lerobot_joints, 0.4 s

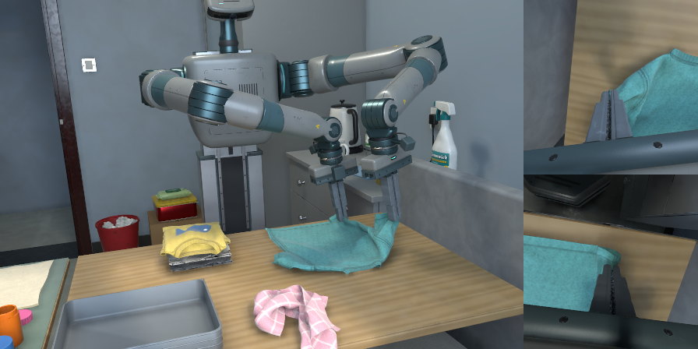R joints 88 -12 -108 95 83 -64 105, 418 243 31, 0 17 -99, -7 98 17, 3. L joints 102 41 -119 99 91 -76 -101, 616 305 88, -1 17 -99, 38 -91 -16, 3. Torso joints 678. Base. Camera 1679 -246 478, -95 20 -23, 21 98 -5
{"right_j1.pos": 88.1, "right_j2.pos": -12.2, "right_j3.pos": -107.7, "right_j4.pos": 94.7, "right_j5.pos": 83.3, "right_j6.pos": -63.7, "right_j7.pos": 105.1, "right_grip.pos": 2, "left_j1.pos": 101.9, "left_j2.pos": 40.9, "left_j3.pos": -118.8, "left_j4.pos": 99.4, "left_j5.pos": 90.8, "left_j6.pos": -76.5, "left_j7.pos": -100.9, "left_grip.pos": 2, "t1.pos": 677.5, "forward.pos": 0.0, "left.pos": 0.0, "turn_left.pos": 0.0}

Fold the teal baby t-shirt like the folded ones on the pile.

{"right_j1.pos": 86.7, "right_j2.pos": -5.4, "right_j3.pos": -106.6, "right_j4.pos": 102.1, "right_j5.pos": 77.3, "right_j6.pos": -57.7, "right_j7.pos": 107.4, "right_grip.pos": 0, "left_j1.pos": 103.3, "left_j2.pos": 31.8, "left_j3.pos": -119.4, "left_j4.pos": 98.0, "left_j5.pos": 91.5, "left_j6.pos": -83.2, "left_j7.pos": -102.9, "left_grip.pos": 4, "t1.pos": 678.1, "forward.pos": 0.0, "left.pos": 0.2, "turn_left.pos": 0.0}
